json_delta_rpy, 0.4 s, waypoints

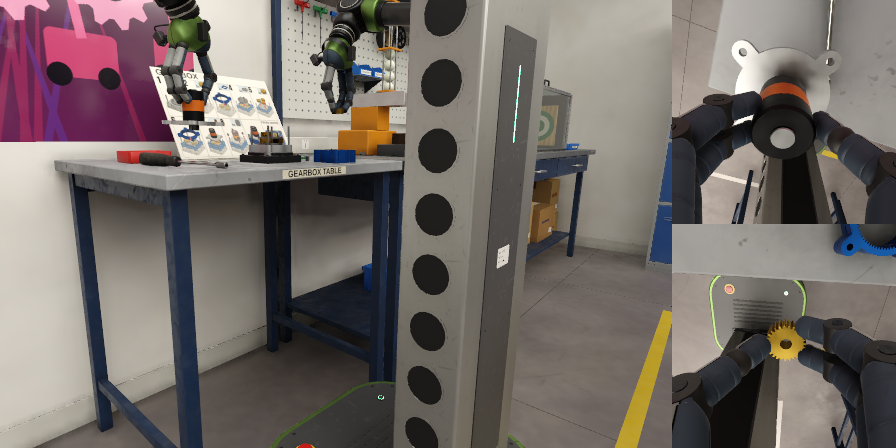R 299 -117 996, 0 1 -100, 17 -99 -1, 17, tips 0 -18 145, 12 17 147, -12 16 147. L 376 225 996, 0 0 -100, 28 -96 0, 33, tips 0 26 145, 12 -23 146, -12 -24 146. Base. Camera -430 669 918, 67 -72 -20, -73 -68 1

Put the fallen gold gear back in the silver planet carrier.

{"right": {"position": {"x": 0.4, "y": 0.1, "z": 0.2}, "grip": 0.02, "thumb": {"thumb_x": 0.0, "thumb_y": 6.2, "thumb_z": -2.3}, "index": {"index_x": 0.0, "index_y": -5.6, "index_z": -2.1}, "middle": {"middle_x": 0.0, "middle_y": -6.7, "middle_z": -2.0}}, "left": {"position": {"x": 0.4, "y": 0.1, "z": 1.4}, "grip": 0.14, "thumb": {"thumb_x": 0.0, "thumb_y": -27.4, "thumb_z": -10.2}, "index": {"index_x": 0.0, "index_y": 23.6, "index_z": -9.7}, "middle": {"middle_x": 0.0, "middle_y": 23.7, "middle_z": -8.9}}, "base": {"forward": 76.4, "left": 1.0, "turn_left": 0.1}}
